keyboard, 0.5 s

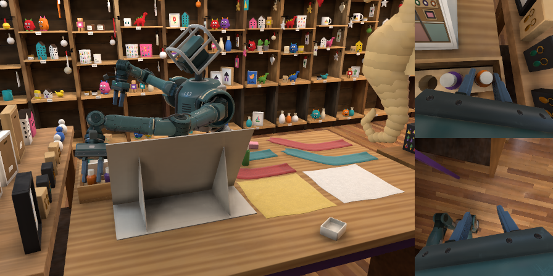R -496 420 1786, -19 97 -18, -69 0 73, 55. L -393 497 1008, 2 81 -58, -100 0 -4, 37. Base. Camera 560, 0 33 94, 100 1 0

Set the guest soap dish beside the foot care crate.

L> a2 r37 w8
